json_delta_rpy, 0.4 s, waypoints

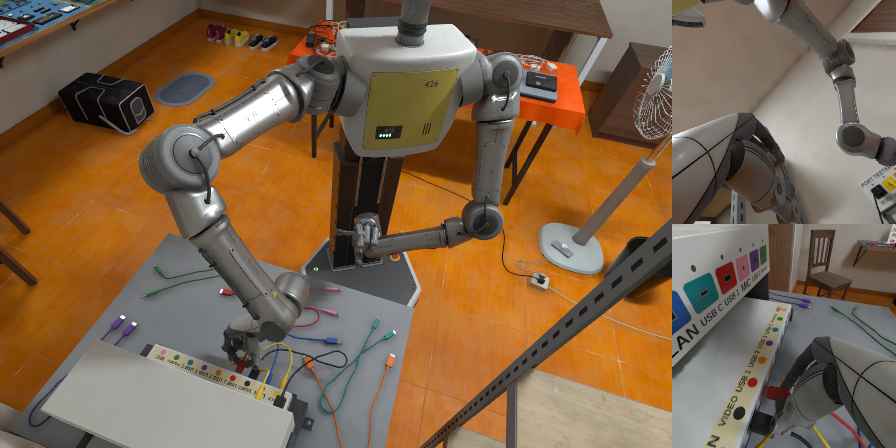R 536 -476 53, 48 -12 -87, -55 -81 -20, 2, tips 18 38 121, 19 64 124, 7 49 68, -11 46 60. L 370 -169 164, 94 -35 0, 0 0 -100, 16, tips 16 -28 122, 17 -74 124, 6 -47 80, -11 -43 71. Base. Camera 879 -369 923, -63 17 -76, 21 98 4

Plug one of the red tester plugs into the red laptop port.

{"right": {"position": {"x": 2.9, "y": -0.2, "z": -1.1}, "rotation": {"roll": -4.0, "pitch": 2.7, "yaw": -1.4}, "grip": 0.00, "thumb": {"thumb_x": 1.9, "thumb_y": 19.7, "thumb_z": -7.8}, "index": {"index_x": 4.8, "index_y": -20.4, "index_z": -12.1}, "middle": {"middle_x": 0.0, "middle_y": -0.8, "middle_z": 0.6}, "ring": {"ring_x": 0.0, "ring_y": -0.1, "ring_z": 0.3}}, "left": {"position": {"x": 1.2, "y": -0.6, "z": -0.6}, "rotation": {"roll": 0.2, "pitch": -0.1, "yaw": 0.0}, "grip": 0.15, "thumb": {"thumb_x": 0.2, "thumb_y": 0.0, "thumb_z": 0.1}, "index": {"index_x": 0.2, "index_y": 0.0, "index_z": -0.1}, "middle": {"middle_x": 0.9, "middle_y": 0.0, "middle_z": -1.2}, "ring": {"ring_x": 0.0, "ring_y": 0.0, "ring_z": 0.1}}, "base": {"forward": 0.3, "left": -0.1, "turn_left": 0.0}}
